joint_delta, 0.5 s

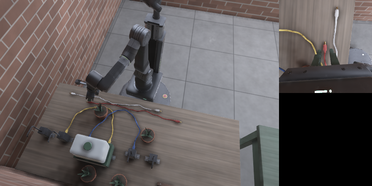R joints 13 13 83 -16 72 63, 471 -221 928, 14 -30 -94, -95 -30 -5, 25. Torso joints 200. Base. Camera 860 277 1981, -45 -18 -88, -36 93 0

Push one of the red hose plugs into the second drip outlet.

R488526490471517549500 B500500500
